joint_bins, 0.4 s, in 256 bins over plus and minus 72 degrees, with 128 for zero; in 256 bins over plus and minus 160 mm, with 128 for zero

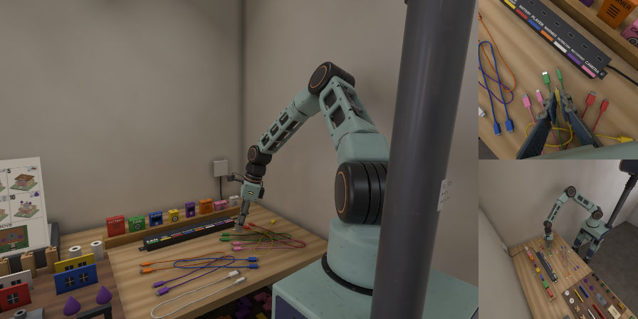R joints 43 53 33 95 -20 35 -59, 572 -118 50, 15 21 -97, 80 -60 0, 10. Torso joints 434. Camera -192 448 518, 78 -58 -22, -59 -80 0

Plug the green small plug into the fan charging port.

127 129 127 129 127 126 127 0 128
